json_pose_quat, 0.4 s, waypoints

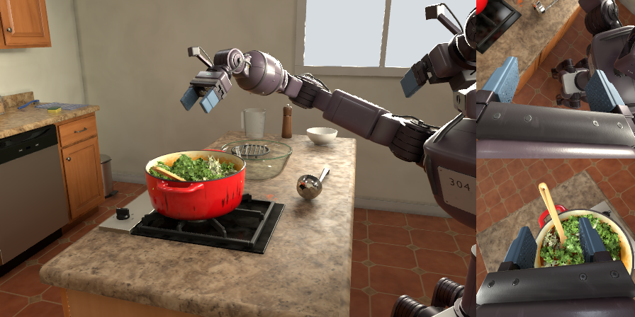R 799 -440 1263, 74 33 -58, 39 -92 -2, 60. L 486 18 1344, -27 -76 -60, -96 28 8, 94. Camera 1195 527 1436, -45 -84 -30, -88 48 0
{"right": {"position": [0.799, -0.440, 1.263], "rotation": [0.098, -0.873, -0.174, -0.445], "gripper": 0.060}, "left": {"position": [0.486, 0.018, 1.344], "rotation": [0.379, 0.549, -0.705, 0.241], "gripper": 0.094}}

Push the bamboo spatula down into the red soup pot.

{"right": {"position": [0.778, -0.455, 1.285], "rotation": [0.075, -0.894, -0.152, -0.415]}}
